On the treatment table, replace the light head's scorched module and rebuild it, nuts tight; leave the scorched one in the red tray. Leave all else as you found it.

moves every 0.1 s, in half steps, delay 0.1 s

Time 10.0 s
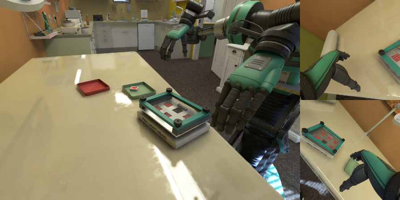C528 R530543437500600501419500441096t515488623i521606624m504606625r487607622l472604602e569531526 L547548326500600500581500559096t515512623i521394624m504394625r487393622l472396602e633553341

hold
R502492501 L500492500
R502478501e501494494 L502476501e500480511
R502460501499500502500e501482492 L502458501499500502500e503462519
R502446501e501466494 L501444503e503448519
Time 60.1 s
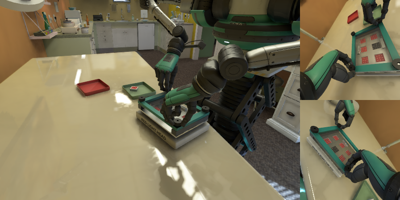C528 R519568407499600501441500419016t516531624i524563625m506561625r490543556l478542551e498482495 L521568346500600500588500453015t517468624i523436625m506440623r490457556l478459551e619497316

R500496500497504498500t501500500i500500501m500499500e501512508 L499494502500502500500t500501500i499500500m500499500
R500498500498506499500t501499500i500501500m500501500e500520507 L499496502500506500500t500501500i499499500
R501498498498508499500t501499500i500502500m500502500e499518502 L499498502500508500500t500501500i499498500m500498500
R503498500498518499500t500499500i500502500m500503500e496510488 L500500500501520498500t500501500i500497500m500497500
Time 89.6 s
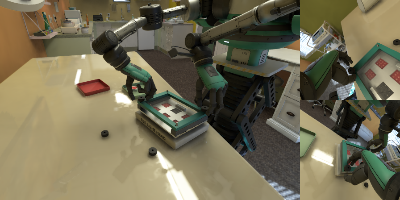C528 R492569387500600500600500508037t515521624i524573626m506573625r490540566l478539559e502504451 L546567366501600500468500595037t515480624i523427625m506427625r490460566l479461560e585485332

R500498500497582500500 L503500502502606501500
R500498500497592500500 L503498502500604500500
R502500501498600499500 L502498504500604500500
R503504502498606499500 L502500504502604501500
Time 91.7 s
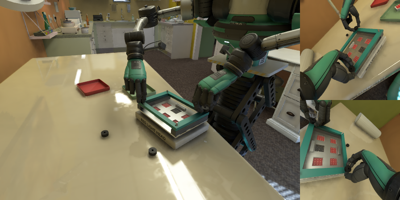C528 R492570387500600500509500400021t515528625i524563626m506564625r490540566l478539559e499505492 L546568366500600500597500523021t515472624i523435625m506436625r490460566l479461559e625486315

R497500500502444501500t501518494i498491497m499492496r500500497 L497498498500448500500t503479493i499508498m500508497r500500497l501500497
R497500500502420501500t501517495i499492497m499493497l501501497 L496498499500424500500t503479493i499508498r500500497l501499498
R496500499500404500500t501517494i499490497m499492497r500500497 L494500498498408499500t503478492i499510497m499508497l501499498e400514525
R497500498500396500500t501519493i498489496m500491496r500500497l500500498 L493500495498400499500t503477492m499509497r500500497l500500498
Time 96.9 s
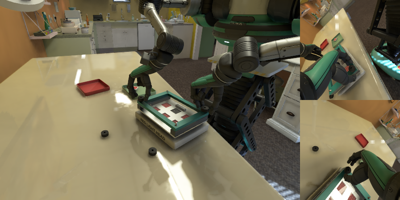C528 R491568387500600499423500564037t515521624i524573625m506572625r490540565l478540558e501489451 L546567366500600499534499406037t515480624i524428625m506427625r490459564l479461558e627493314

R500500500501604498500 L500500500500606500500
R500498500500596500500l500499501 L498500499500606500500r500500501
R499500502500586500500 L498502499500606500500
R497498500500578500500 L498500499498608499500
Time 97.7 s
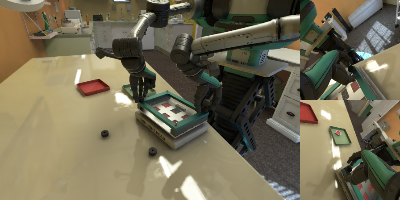C528 R491568387500600500541500591037t515521624i524573625m506572625r490540566l478539560e509499438 L546567366500600501406500466037t515480624i524428625m506427625r490459566l478461560e593495326

R500498500498572499500 L500500500497608500500e454460534
R500498500498572499500 L501500498499608502500
R499500502500570500500 L500498497500606500500e476444524
R500498500500570500500 L500498500500606500500e481444523
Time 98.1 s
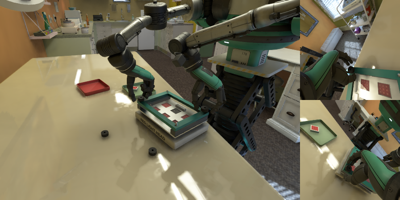C528 R491568387500600500582500557037t515521624i524573625m506572625r490540566l478539560e507502441 L546567366500600501410500544037t515480624i524428625m506427625r490459566l478461560e584489332

R502498501498572499500 L500498500500606500500
R502500501498572499500 L502500501500604500500
R502498501498572499500 L502500501500604500500
R502500501500574500500 L502500501500606500500
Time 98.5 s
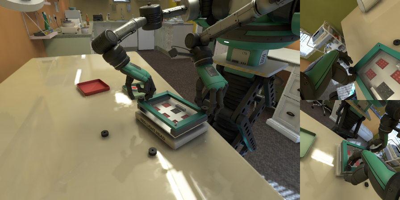C528 R491568387500600500600500507037t515521624i524573625m506572625r490540566l478539560e502504452 L546567366500600500468500595037t515480624i524428625m506427625r490459566l478461560e583479335

R502500501500582500500 L503498502502606501500
R502500501497590500500 L502498504502606501500
R502500501497600500500 L502500504502604501500
R502502501498606499500 L502500504502604501500e581484457
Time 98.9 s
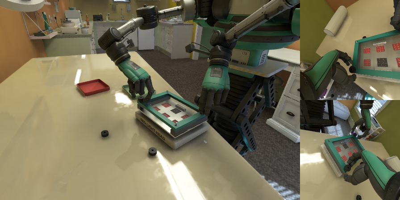C528 R491568387499600500585501447037t515521624i524573625m506572625r490540566l478539560e498505470 L546567366500600500545500589037t515480624i524428625m506427625r490459566l478461560e591471330

R502502501498600499500 L502500504502596501500e602520442
R503502500498592499500 L502500501502588501500e611544443
R504502498498580499500 L500500497500576503500e604548456
R503502500498562499500 L500502497500558503500e585546469
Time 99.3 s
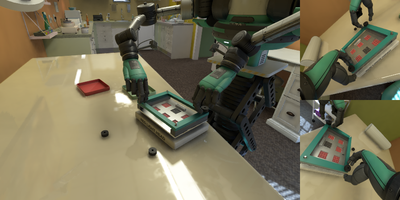C528 R491569387500600501528501404037t515521624i524573625m506572625r490540566l478539560e497502488 L546567366501600500592499540037t515480624i524428625m506427625r490459566l478461560e611473320

R502504501498540499500 L498504499502536501500e557538481
R500500500500518500500 L497502498502516501500
hold
R500498500500500500500
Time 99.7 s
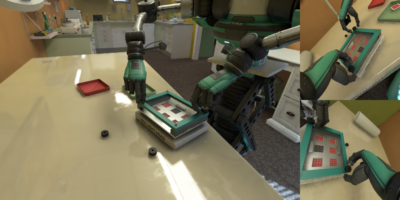C528 R491569387500600500504500400037t515521624i524573625m506572625r490540566l478539560e497499492 L546568366500600500599500517037t515480624i524428625m506427625r490459566l478461560e623480316

hold
Rt500505500i500496500m500495500 Lt500496500i500504500m500505500
R500500500500498500500t500510500i500490500m500490500 L498498499500498500500t500490500i500509500m500511500
R499500502500496500500t500503500i500499500m500499500 L498498499500494500500t500498500i500500501m500501499e504516498
R499500502500492500500t500510498i499495499m500496498r500500498l501500498 L498500499500492500500t500490498i499504499m500504498r500500498l501500499e505520496
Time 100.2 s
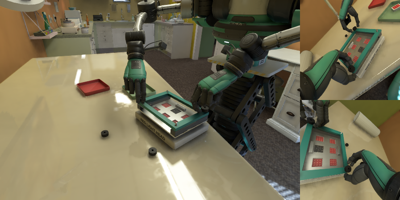C528 R491569387500600500504500400029t515525624i524569625m506568625r490540566l478539560e497499492 L546568366500600500598500518029t515476624i524432625m506432626r490459566l478461560e623480315

R500500500500484500500t500498500i500497500m500496500r500499500l501500500 L498500499500486500500t500499500i500503500m500504500r500501500l501500500e500522497
R501498498500470500500i500496500m500496500r500500501 L497498498500472500500t500498501m500503501e491534499
R500500500502452501500i500497501m500497501r500500501l500500501 L497498498500452500500t500503501m500503501
R497500500502428501500t500507499i500498499m500499499 L497500498500432500500t500496499m500501499
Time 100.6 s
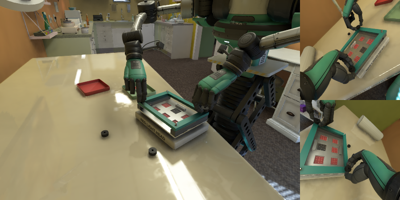C528 R491569387500600500517500401022t515527624i524564625m506563625r490540566l479539559e497499490 L546568365500600500595500530022t515474624i524436625m506437625r490460566l479461559e623486315

R497500500500410500500t501518495i499493497m500495497r500500497l500500498 L496500499500416500500t501486496i499505498m500506497r500499498l500500498e412516521
R497502500500400500500t502526491i498488495m499491495l501500497 L497500498498404499500t502476493i498509497m499509496r500500497l500500497
R497500500499396502500t502522492i498488496r500500497 L495500497498396499500t503475492i498509497m499509496e401526540
R498498499499400502500i498487496m500491497r500500497l501501497 L495500497498394499500t505474491i499509497m499508497r500500497l501500497e407516545
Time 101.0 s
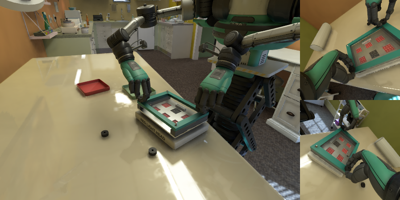C528 R491569387500600500571500430017t515532623i524565625m506562624r490540564l479539558e497504479 L546568365500600501563499578017t513472624i523439624m506440623r490460564l479461558e607491319

R498498499500408500500t502519493r500500497 L496500495497394498500m500508497r500500497e412484548
R497500500502418501500r500500497l500500498 L496500495497394498500l501499498e419456553
R497500500502424501500r500500497l500500498 L496500492497394498500r500500497l500500498e431444554
R496500502500426503500 L496500492498392499500l500500498e456472538
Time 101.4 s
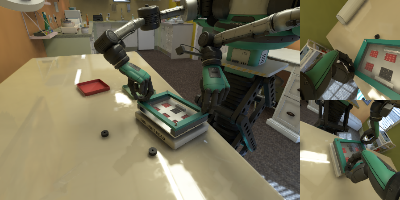C528 R492569387501600499600499491016t515532623i524565625m506562624r490540561l479540555e500505459 L546568366500600501490499600016t512471624i523440624m506441624r491460561l480461555e589489328

R496500502500428503500i498487496m499490496r500501497l500501498 L493500493497392500500e482520515
R496500502503428502500t504517494i498488496m499491496l500501498 L494502491497392500500t508475491m500509496r499499498l500499498e496538502
R498500499502428501500t503515496i498489497m500492497 L499502494500394500500
R498500499500428503500t503517494i498488496m500492496r499501499l500501499 L499502494500394500500
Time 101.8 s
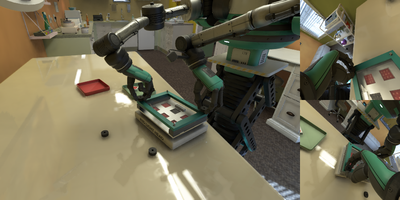C528 R491569387501600499590500543016t515532623i524564625m506562624r490541558l479540552e505503445 L546567366500600500423500563016t512471624i524439624m506440624r491460558l479460553e583490333

R497500500500430503500t502519493m500491496l500501499 L499502494500392500500i498509497r500499499l500499499
R496500499502428501500t503520493i498487496m500490496r500501499 L499502494498392499500
R496500499502428501500r500502499 L499502494498392499500
R497500500502428501500 L499502494500394500500t508476492m499510496r500499499e551506465
